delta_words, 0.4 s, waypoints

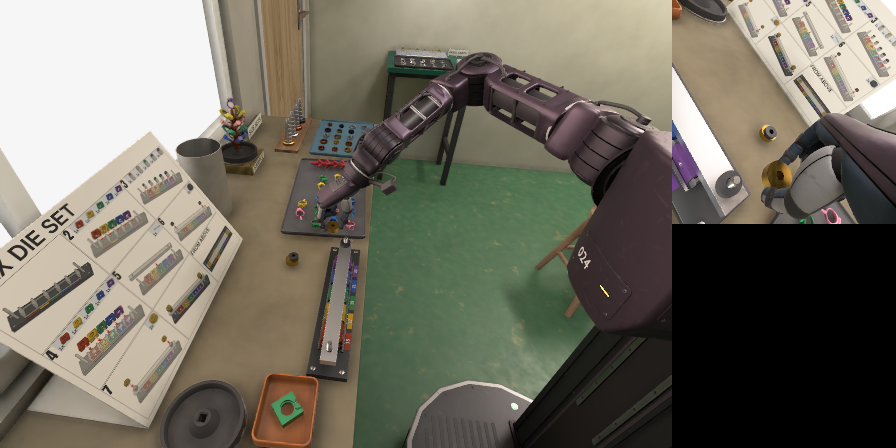R 8 488 597, 0 100 0, -97 0 -24, 12, tips 13 21 104, 12 56 105, 6 37 54, -8 33 50, -18 34 44. Camera 568, 2 63 78, 100 -3 0

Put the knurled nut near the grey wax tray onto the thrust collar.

R right 27 up 6 near 24 cw 1 close 12t501512497i502488497m500501499r500501498l500501499
